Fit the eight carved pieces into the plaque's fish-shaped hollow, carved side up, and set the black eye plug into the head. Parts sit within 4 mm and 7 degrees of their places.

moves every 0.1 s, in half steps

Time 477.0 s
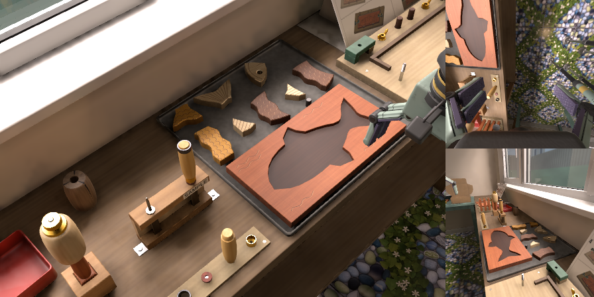C549 R561646367484599501566512426120e654620366

hold
B504500500
B514502500
B529504500
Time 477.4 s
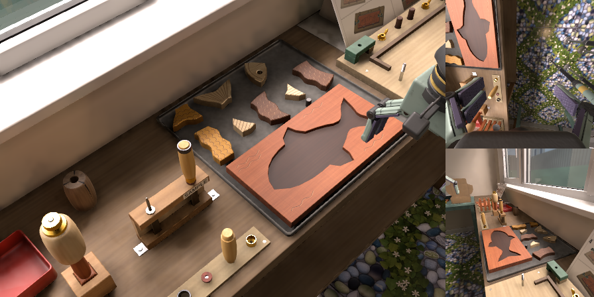C549 R559646370483599501566512426120e653620368

B543505500
B554506500
B559507499
B562508499
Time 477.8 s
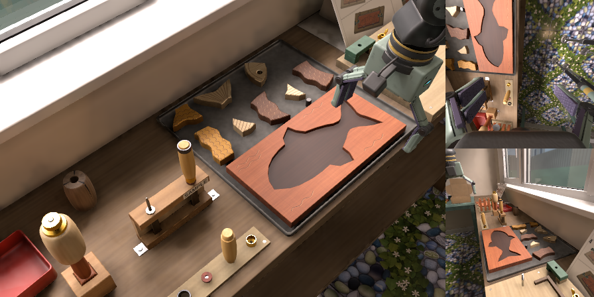C549 R550646392484599501566512426120e645620387

B560507499
B556507500
B547506500
B534504500
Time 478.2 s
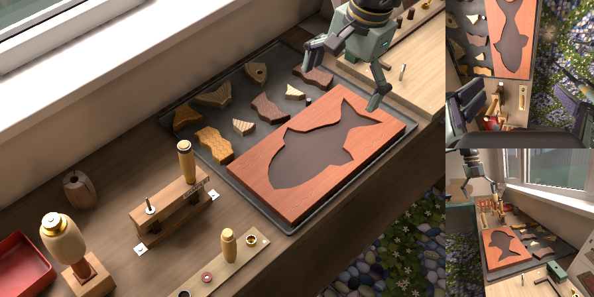C549 R541646413484599500566511426120e636620409

B520502500
hold
hold
hold
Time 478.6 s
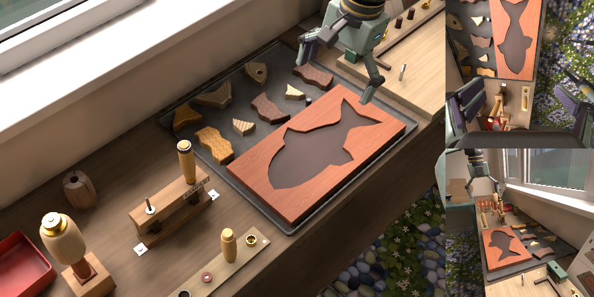C549 R540646415484599501566511426120e634620413

hold
hold
hold
hold
R494506510503504501485
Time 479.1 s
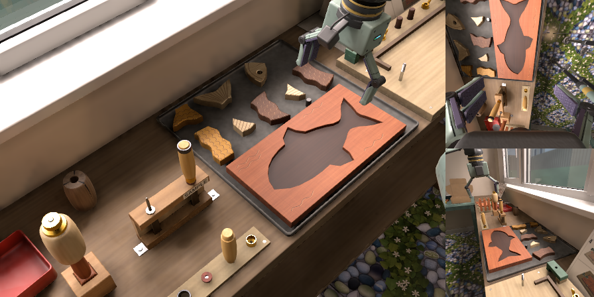C549 R540646415484599501566512426120e634620413

R485512520508510503500
R476518538519520506500e498498501
R465522552528530513500e496512511
R456526566536536525500e497534521
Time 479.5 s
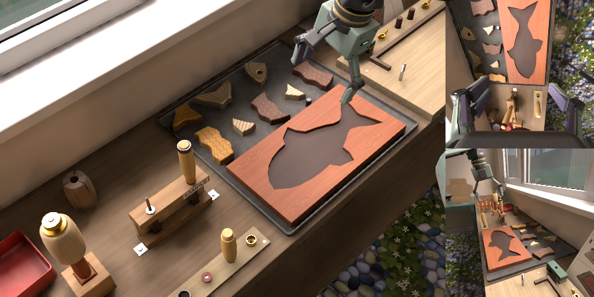C549 R537649421481598512558521421105e633620414

R451530573541536534500e502546523
R444538583538538537500e502536517
R442546586526540536500e494522514
R440556587511538532500e480524523
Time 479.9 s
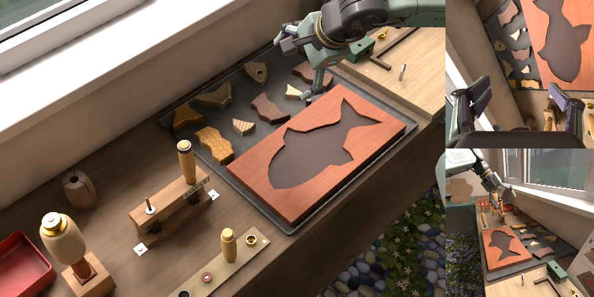C549 R524657439468583545523553418105e632627418

R441568584499536530500e465532533
R443576583484536521500e451540541
R446578577471534514500
R449584574461532503500
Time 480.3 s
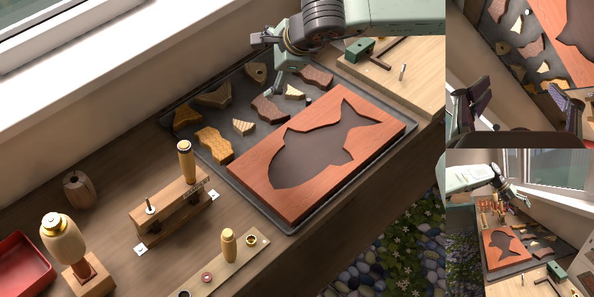C549 R513672456467583545493546411105e622634426

R451588568454530498500
R454590565451530490500
R457590559451528486500
R464582549456524483500
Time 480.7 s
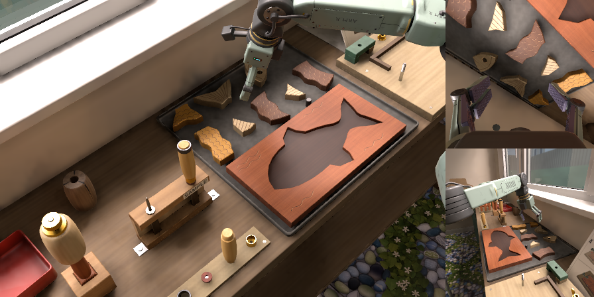C549 R504688469478595524477518404105e602643434

R472574538464520484500
R480558523479512488500
R489540510493504495500
R496520502
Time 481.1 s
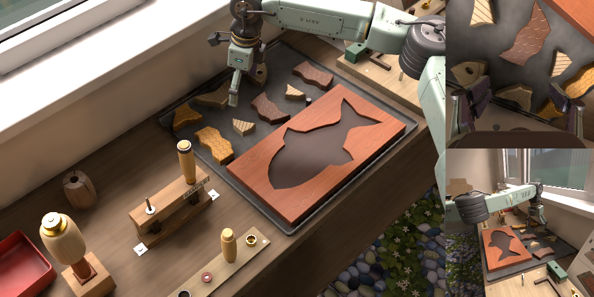C549 R499703476489599504467500406105e588649436

R500508500
hold
hold
hold
R493504508
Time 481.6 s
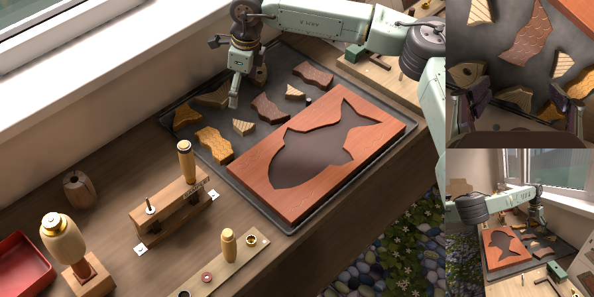C549 R499704476489599504467500406105e588650436

R482510518
R469520528
R466530534
R475532526501500502500
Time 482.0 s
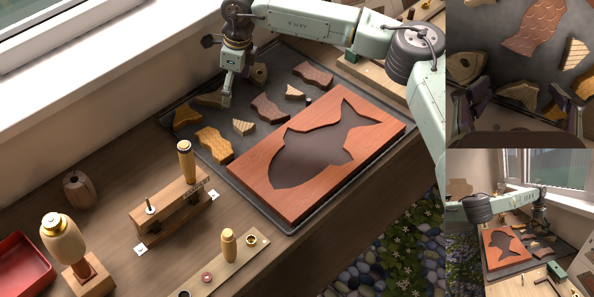C549 R495707480489599504467500406105e580652436

R487528511
R498516501
hold
hold
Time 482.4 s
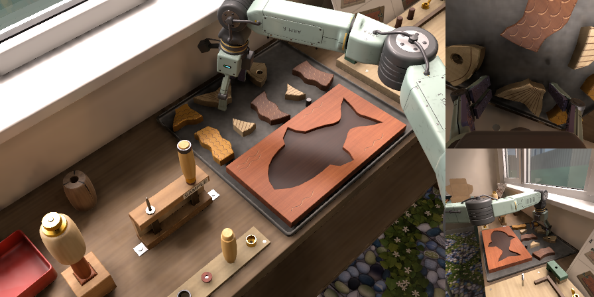C549 R492712482488599504467500406105e578654436

hold
R500500500500500500486
hold
hold
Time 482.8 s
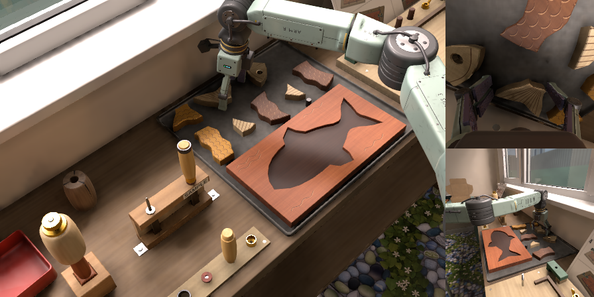C549 R492712482488599504467500406097e578654436

hold
hold
hold
R500494500500500500494
R502482499
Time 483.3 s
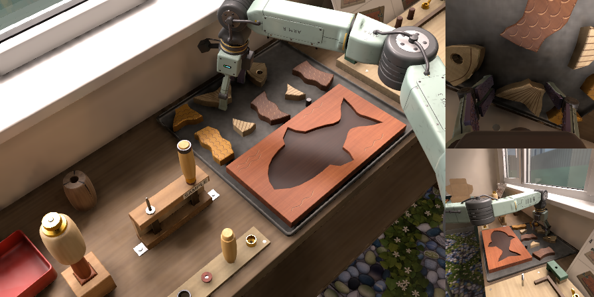C549 R492711482488599504467500406096e578654436

R514472491500504500500
R533470473500508500500
R559472456497518499500
R584476444497530499500
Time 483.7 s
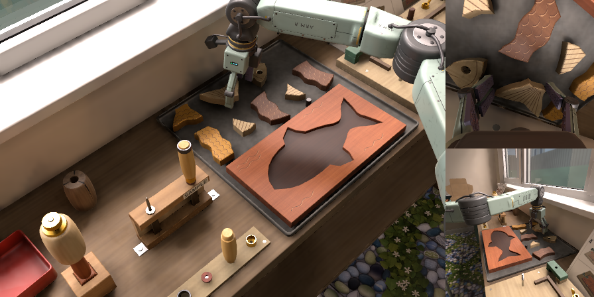C549 R499706477489599505460500408095e588650436

R598482441496544497500
R602484444496550495500e604484485
R602484448494556496500
R600484454495558498500
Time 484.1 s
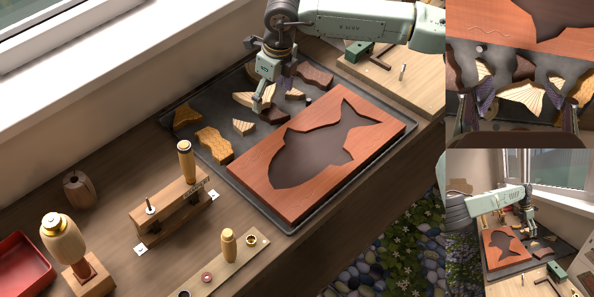C549 R519702465492599507431500427095e610646433

R602486457496560497500
R600486458498560496500
R601486460499562498500
R600488463499564498500
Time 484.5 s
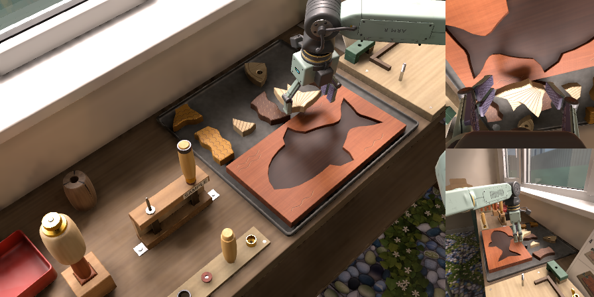C549 R540699456496599509407500463095e629641425

R598492464500564500500
R597496466502564499500
R591504472502560499500
R576518479502552499500
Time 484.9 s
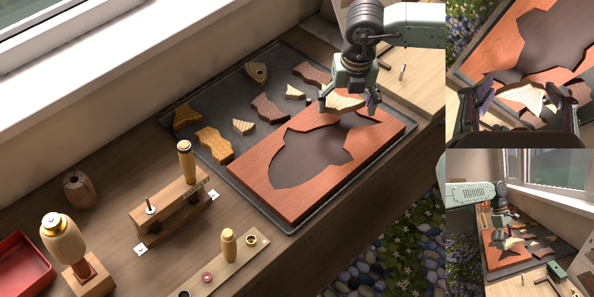C549 R560698449501599512400500507095e645636413

R556528486502536499500
R527530496500516500500
R507524501
R499514503
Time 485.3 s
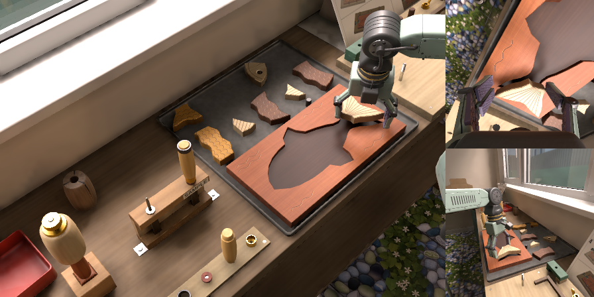C549 R567704448502599512403500524095e650638409

hold
hold
hold
R500502500
R500504500
